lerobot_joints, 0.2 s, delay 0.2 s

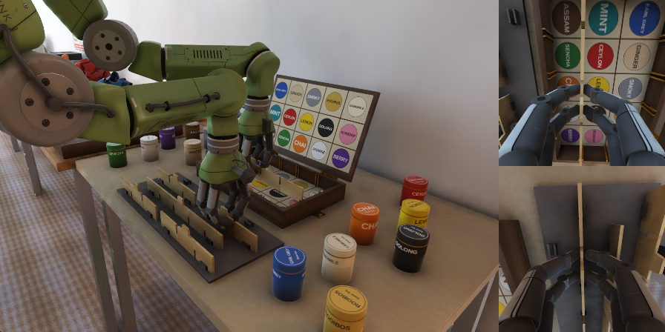R joints -11 -32 39 81 145 108 -22, 348 -146 812, -1 0 -100, -100 2 1, 8, tips 18 -11 147, 18 12 146, -18 11 147, -18 -11 147. L joints -29 35 -11 65 143 111 -9, 517 -40 845, -2 3 -100, 100 -3 -2, 0, tips 18 7 146, 18 -7 146, -18 -7 146, -18 7 146. Torso joints 828. Base. Camera -14 -642 1189, 60 70 -39, 76 -65 1
{"right_j1.pos": -11.2, "right_j2.pos": -31.9, "right_j3.pos": 39.4, "right_j4.pos": 80.8, "right_j5.pos": 145.4, "right_j6.pos": 107.6, "right_j7.pos": -21.7, "right_grip.pos": 6, "right_thumb_x.pos": 18.4, "right_thumb_y.pos": -11.2, "right_thumb_z.pos": 146.7, "right_index_x.pos": 18.4, "right_index_y.pos": 12.3, "right_index_z.pos": 146.4, "right_middle_x.pos": -18.4, "right_middle_y.pos": 11.5, "right_middle_z.pos": 146.6, "right_ring_x.pos": -18.4, "right_ring_y.pos": -11.5, "right_ring_z.pos": 146.6, "left_j1.pos": -29.1, "left_j2.pos": 35.4, "left_j3.pos": -11.0, "left_j4.pos": 64.6, "left_j5.pos": 143.0, "left_j6.pos": 111.0, "left_j7.pos": -8.6, "left_grip.pos": 0, "left_thumb_x.pos": 18.5, "left_thumb_y.pos": 6.8, "left_thumb_z.pos": 145.9, "left_index_x.pos": 18.4, "left_index_y.pos": -7.4, "left_index_z.pos": 145.8, "left_middle_x.pos": -18.4, "left_middle_y.pos": -7.1, "left_middle_z.pos": 145.6, "left_ring_x.pos": -18.4, "left_ring_y.pos": 7.0, "left_ring_z.pos": 145.6, "t1.pos": 827.8, "forward.pos": 0.0, "left.pos": 0.0, "turn_left.pos": 0.0}

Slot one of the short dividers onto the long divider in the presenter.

{"right_j1.pos": -11.2, "right_j2.pos": -32.1, "right_j3.pos": 39.4, "right_j4.pos": 81.1, "right_j5.pos": 145.5, "right_j6.pos": 107.5, "right_j7.pos": -21.7, "right_grip.pos": 0, "right_thumb_x.pos": 18.4, "right_thumb_y.pos": -6.2, "right_thumb_z.pos": 146.7, "right_index_x.pos": 18.4, "right_index_y.pos": 6.7, "right_index_z.pos": 146.4, "right_middle_x.pos": -18.4, "right_middle_y.pos": 7.9, "right_middle_z.pos": 146.5, "right_ring_x.pos": -18.4, "right_ring_y.pos": -5.0, "right_ring_z.pos": 146.7, "left_j1.pos": -28.6, "left_j2.pos": 35.0, "left_j3.pos": -11.2, "left_j4.pos": 64.5, "left_j5.pos": 144.8, "left_j6.pos": 109.0, "left_j7.pos": -8.2, "left_grip.pos": 0, "left_thumb_x.pos": 18.4, "left_thumb_y.pos": -8.6, "left_thumb_z.pos": 137.7, "left_index_x.pos": 18.4, "left_index_y.pos": 14.8, "left_index_z.pos": 133.5, "left_middle_x.pos": -18.4, "left_middle_y.pos": 15.5, "left_middle_z.pos": 133.8, "left_ring_x.pos": -18.4, "left_ring_y.pos": -15.4, "left_ring_z.pos": 133.8, "t1.pos": 827.8, "forward.pos": -0.2, "left.pos": 0.0, "turn_left.pos": 0.0}
